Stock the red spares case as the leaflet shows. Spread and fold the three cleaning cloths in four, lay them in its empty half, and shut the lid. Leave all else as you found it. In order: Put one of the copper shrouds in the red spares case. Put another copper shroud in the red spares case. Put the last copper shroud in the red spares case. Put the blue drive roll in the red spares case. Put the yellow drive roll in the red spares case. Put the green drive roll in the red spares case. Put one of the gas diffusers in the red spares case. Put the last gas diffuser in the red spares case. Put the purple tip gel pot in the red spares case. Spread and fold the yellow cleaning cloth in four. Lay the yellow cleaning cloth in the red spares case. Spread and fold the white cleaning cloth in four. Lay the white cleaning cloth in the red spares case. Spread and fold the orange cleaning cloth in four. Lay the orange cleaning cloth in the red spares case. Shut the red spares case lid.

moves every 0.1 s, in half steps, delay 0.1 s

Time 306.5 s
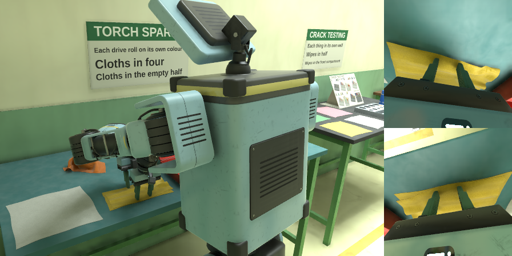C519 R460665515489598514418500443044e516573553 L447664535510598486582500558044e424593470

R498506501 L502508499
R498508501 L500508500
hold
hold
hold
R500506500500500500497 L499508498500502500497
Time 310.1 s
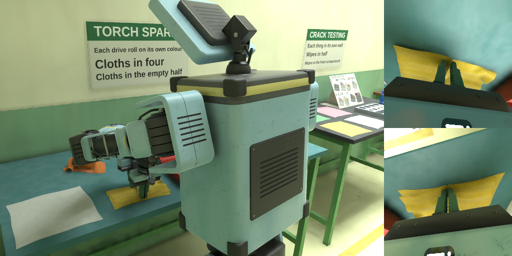C519 R460665515489598515418500443004e515574552 L447664535510599486582500558012e424594469

hold
hold
hold
L500508500
hold
hold
L500506500
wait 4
L500508500
hold
R501508502
L500506500
hold
hold
R501506502500500500497 L500506500500502500496
hold
hold
hold
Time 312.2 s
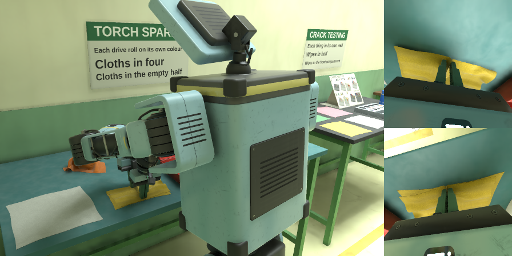C519 R460665515489598515418499443003e515574552 L447664535510599486582500557010e424594469

L500506500499500498497
R501506502499500498504
hold
hold
L500506497500500500497
hold
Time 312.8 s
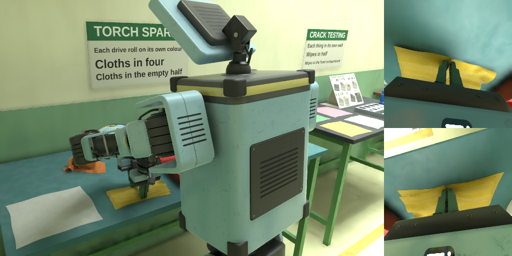C519 R460665515489598514418499443003e516574553 L447664535510598486582500557009e424593470

L500506500500500500497
hold
hold
R503490500 L500490500500500500504
R503476500 L498476501
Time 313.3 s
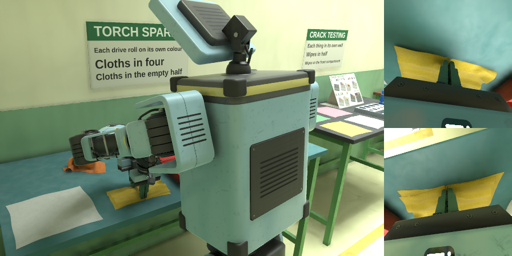C519 R460665515489598514418499443003e516574553 L447664535510599486582500557003e424594469

R500466500 L497466502
R500464497 L500464500
R502454496 L500452500
R502440499 L500440500
R502436499 L498434501
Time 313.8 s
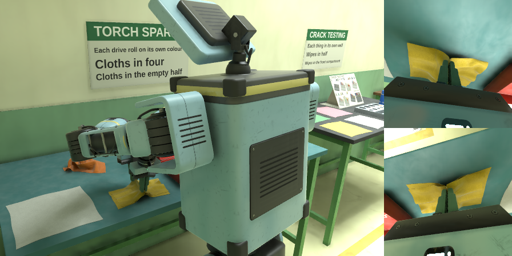C519 R460658515490598514418500443003e516568555 L447657535510599486582500557004e421589469

R502436499 L500436500
R500436497 L500436500
R500436497 L501436502
R502436499 L500436500
R502440499 L498440501
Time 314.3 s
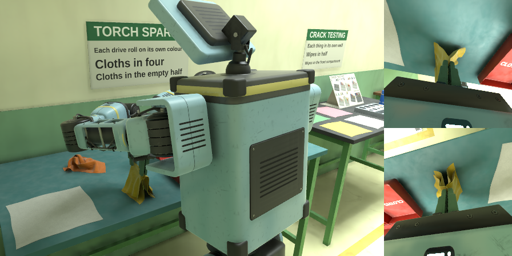C519 R460638515489598514418499443003e518557557 L447637535510599486582500557004e419581469

R500462497 L498462501
hold
R499502498
L500502503
hold
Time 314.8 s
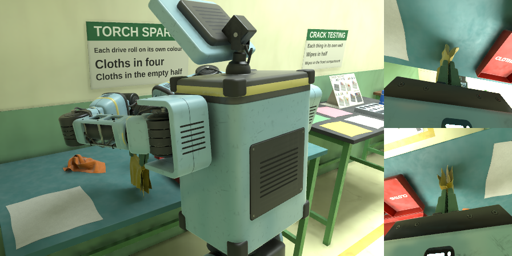C519 R460629515490598514418500443003e519552557 L447629534510598486582500557004e418577469

hold
hold
hold
hold
hold
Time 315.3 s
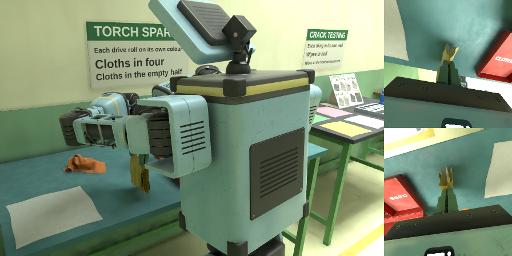C519 R460629515490598514418500443003e519552557 L447629535510599486582500557004e418577469

hold
hold
hold
hold
hold
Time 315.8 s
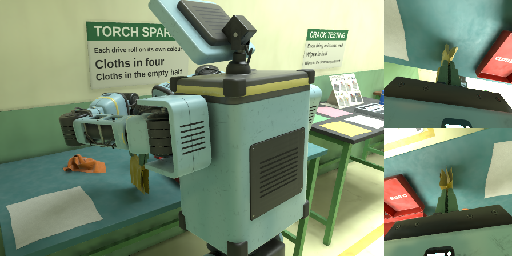C519 R460629515490598514418500443003e519552557 L447629535510598486582500557004e418577469

hold
hold
hold
hold
hold
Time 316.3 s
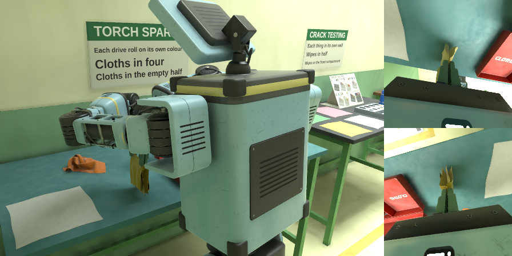C519 R460629515490598514418500443003e519552557 L447629535510598486582500557004e418577469

hold
hold
hold
hold
hold
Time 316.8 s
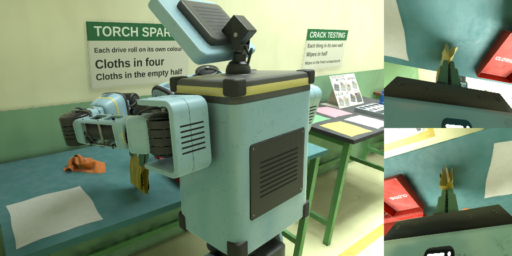C519 R460629515490598514418500443003e519552557 L447629535510598486582500557004e418577469

hold
hold
hold
hold
R510492510500494500500 L502492506500492500500
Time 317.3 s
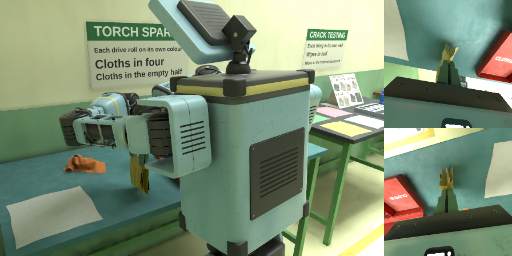C519 R460629515490598514418500443003e519552557 L447629535510598486582500557004e418577469

R518482522502486499500 L505482511500484500500
R521478529502480499500 L508476514500478500500
R519480530500478500500 L508478514500476500500
R518478529499476498500 L507478513500476500500
R518480529499474498500 L508480511502476499500
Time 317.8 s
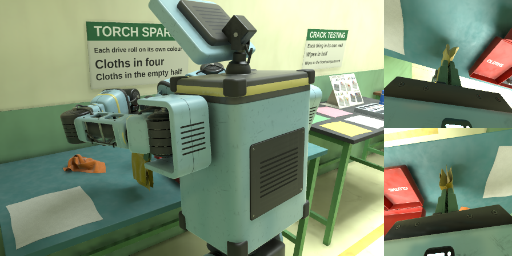C519 R463626519488598514425500434003e525549563 L448625537511598487575500567004e419575471

R521484532502472499500 L509484513502472499500
R523490538503472498500 L510490517503470498500
R524492540505470496500 L510494520503470498500
R524494540503470498500 L511496519503470498500
R522494541503470498500 L511494519503468498500
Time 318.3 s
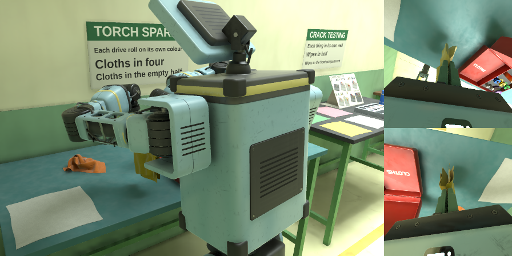C519 R469621528487598511444502417003e534547571 L451620541515599492555498583004e420574472

R523494542504468499500e539490523 L514492519503468498500
R522494541506468498500 L514494519503468498500
R522494541506470498500 L513494518504470499500
R520494542503470498500 L513494518504470499500
R518492542504470499500 L516494518504470499500
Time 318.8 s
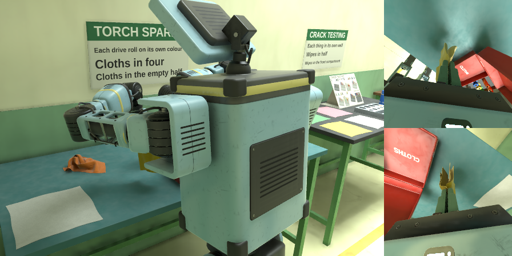C519 R476620540485598511473506404003e544545578 L454618546518598501526494596004e421574474

R518492542504468499500 L516494518504468499500
R518494542504468499500 L516492518504468499500
R518494542504470499500 L517492517504470499500
R515494538504472499500 L517494517506472501500
R510496525503482500500 L510496510503482500500
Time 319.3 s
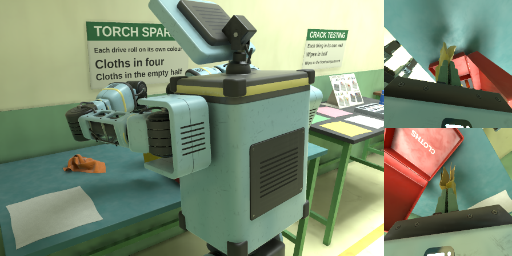C519 R480618550483598509500509400003e556545583 L458617551518598509500491600004e422574475

hold
L500500500
hold
hold
L500500500
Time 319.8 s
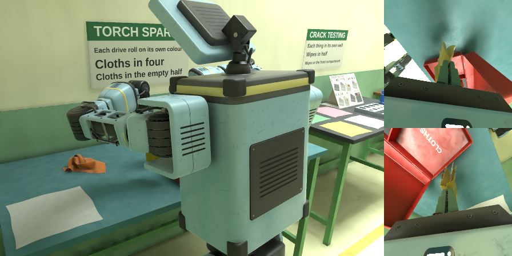C519 R482617554482598509510511401003e559546584 L460616553516598512489489599004e422574476

hold
hold
B500499501
B499496503
B498492507
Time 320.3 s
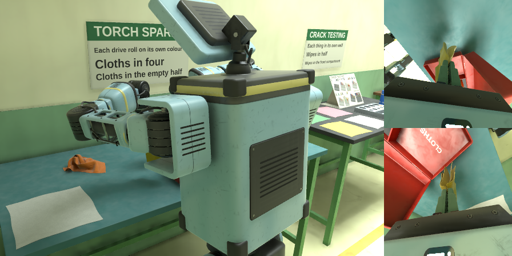C519 R482617555482598509510511401003e559546584 L460616553516598512489489599004e422574476

B497488511
B496484514
B495480517
B495477521
B494474524
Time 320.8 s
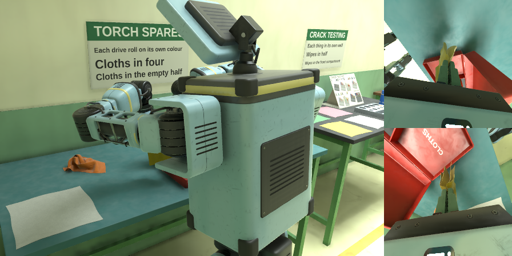C519 R485617555481598508514511402003e560546588 L463616552516598513485489598004e428574474

B493471526
B493469527
B493466530
B492464532
B492463533
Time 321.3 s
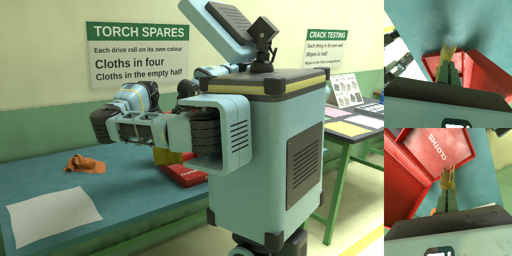C519 R491617557481598506524511404003e562546598 L469616552514598515475489596004e442574471

B491462533
B491462534
B491461535
B492461534
B492462533
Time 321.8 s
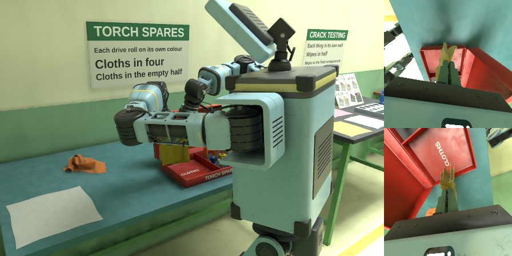C519 R498617561480598504536511407003e563546610 L477616553512598516463489592004e461574469

B492464532
B492465532
B493467530
B493469527
B493472525
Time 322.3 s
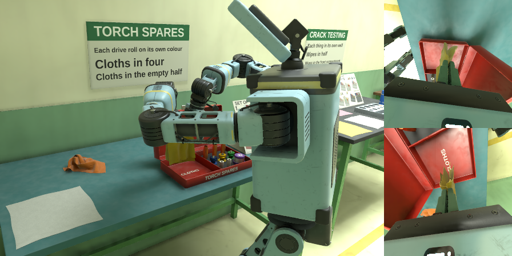C519 R504617566480598501547511413003e563546622 L484616555510598518452489587004e478574470

B494475523
B495478520
B496481516
B496485513
B497489510
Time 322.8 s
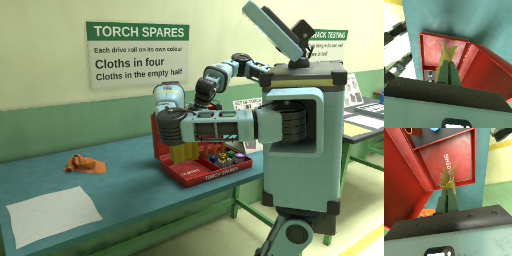C519 R508617569480598500554511417003e562546630 L489616557509598518445489583004e490574471

B498493507
hold
hold
hold
hold
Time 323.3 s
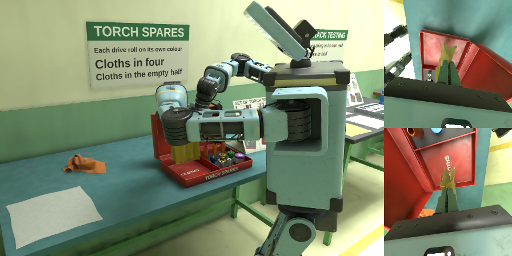C519 R509617570480598499556511418003e562546632 L490616558509598519443489582004e493574472

hold
hold
hold
hold
hold
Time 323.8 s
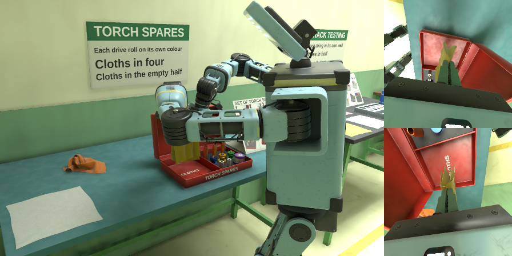C519 R509617570480598499556511418003e562546632 L490616558509598519443489582004e493574472

hold
hold
R498510529504502501500 L500510528504502503500
R498522559507502505500 L497522557507504505500
R497528573509500507500 L499528571509502507500
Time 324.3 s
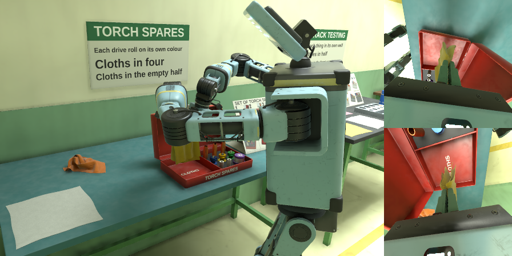C519 R508618572479598501555512418003e563546633 L490617560508598520444488582004e494575473

R495526571509500507500 L497528571511498507500
R493528553509500505500 L493530553509498507500
R489532536509500505500 L489532536509500507500
R488534528509500507500 L488534528509500507500
R489534526509500505500 L489534524509500505500
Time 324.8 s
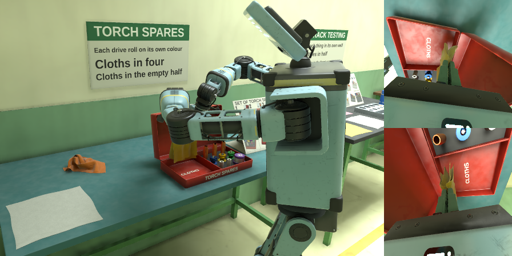C519 R507626588474596508555521419003e568550639 L488625575502596527446478581004e497579484

R498530512506498503500 L499530510
R505526495 L507528493502498502500
R510524485502498502500 L510524485502496502500
R510526483502498502500 L512526480502496502500
R515532476502498502500 L517532476502498502500
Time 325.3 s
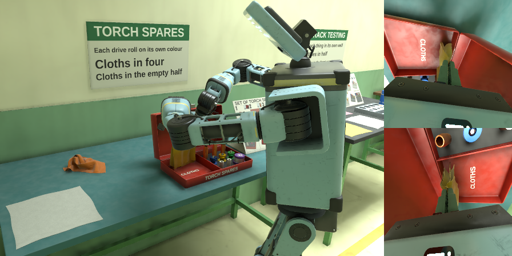C519 R507634589471595512555527421003e567554639 L488633577499595532445473579004e498583483

R522540469503500504500 L520538471504500503500
R524542467504500503500 L522542467
R522538467e477518479 L520538469504500501500
R514524480502500502500 L514524480502500502500
L505508493
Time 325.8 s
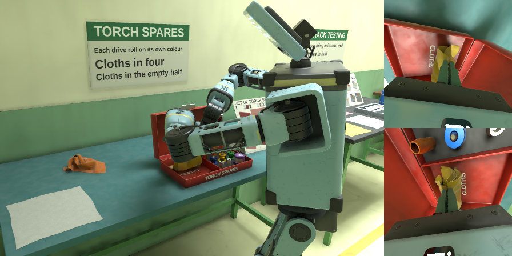C519 R512644582469594515555530422003e562559635 L494643569497594535445470578004e497590473

hold
hold
hold
R493482509498500498500 L493484509
R488466518 L488466518498500498500
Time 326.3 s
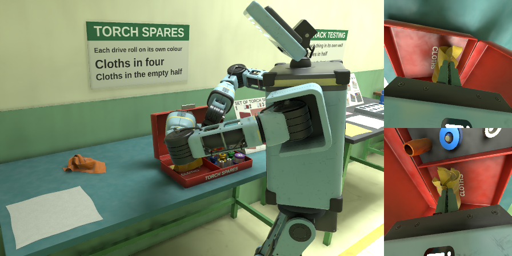C519 R513645581468594515554531422003e561560634 L494644568497594535445469578004e497591472

R485460522498500498500 L487458522
R485464522 L487464522498500498500
R481472525498500498500 L483474524
R479484527 L479484525498500498500
R480492529 L479492527
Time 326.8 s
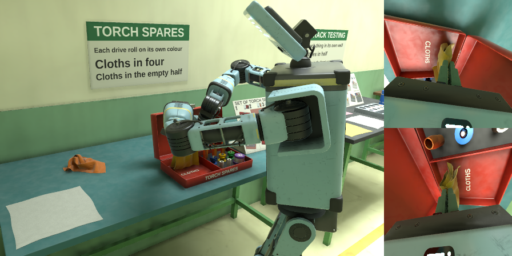C519 R509636586470594513555528421003e566554638 L491635574498594533445471578004e497585479

R482492529498500500500 L483492526
R488494518 L490494517
R497496504 L497496506500500500500
hold
hold
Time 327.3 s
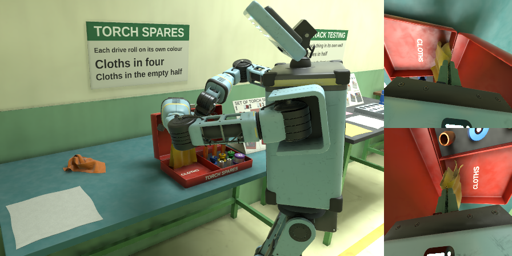C519 R505635592470595512555527421003e568554640 L487633579499595532445472579004e498584485

hold
hold
hold
hold
hold
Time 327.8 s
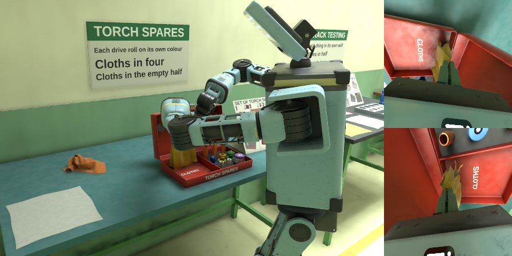C519 R505634592470595512555527421003e568554640 L487633579499595532445472579004e498584485

hold
hold
hold
hold
hold
